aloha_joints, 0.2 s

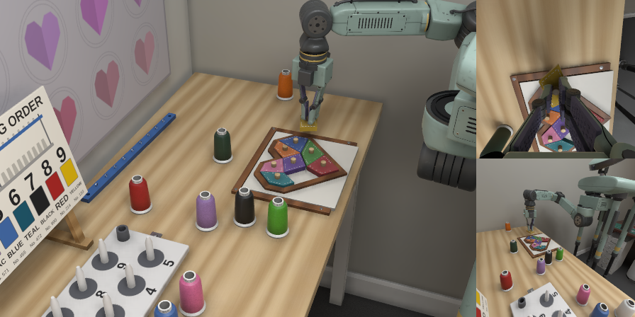R joints 84 108 -79 118 111 -91 -60, 609 -153 81, 1 0 -100, -100 -9 -1, 10. Torso joints 570. Base. Camera 41 964 829, 47 -67 -58, -83 -56 -2
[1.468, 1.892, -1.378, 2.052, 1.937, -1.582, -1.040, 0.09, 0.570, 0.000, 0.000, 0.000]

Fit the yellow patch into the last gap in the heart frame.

[1.439, 1.895, -1.331, 2.168, 1.974, -1.573, -0.562, 0.00, 0.571, 0.000, 0.000, 0.000]
